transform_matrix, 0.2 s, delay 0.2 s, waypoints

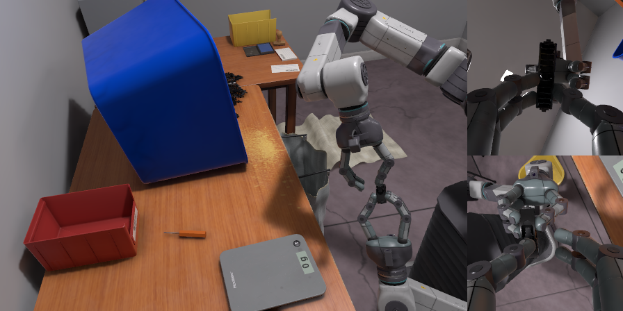R 472 -54 950, -19 37 -91, 87 -37 -33, 21, tips 0 -19 145, 12 18 146, -12 19 147. L 456 -15 926, 1 -59 81, 87 -40 -30, 12, tips 0 15 145, 12 -14 146, -12 -14 146. Camera 806 457 1512, -6 -76 -64, -99 15 -8
right matrix: 0.462 0.867 -0.186 0.472 0.849 -0.373 0.373 -0.054 0.254 -0.331 -0.909 0.950; gripper: 0.021; thumb: 0.000 -0.019 0.145; index: 0.012 0.018 0.146; middle: -0.012 0.019 0.147
left matrix: -0.499 0.867 0.007 0.456 -0.701 -0.398 -0.592 -0.015 -0.510 -0.300 0.806 0.926; gripper: 0.012; thumb: 0.000 0.015 0.145; index: 0.012 -0.014 0.146; middle: -0.012 -0.014 0.146

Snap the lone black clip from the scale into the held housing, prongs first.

right matrix: 0.463 0.866 -0.188 0.471 0.848 -0.371 0.378 -0.050 0.257 -0.334 -0.907 0.942; thumb: 0.000 -0.020 0.146
left matrix: -0.491 0.871 0.011 0.456 -0.705 -0.390 -0.593 -0.016 -0.512 -0.298 0.805 0.927; gripper: 0.000; thumb: 0.000 -0.009 0.133; index: 0.012 0.005 0.137; middle: -0.012 0.006 0.137
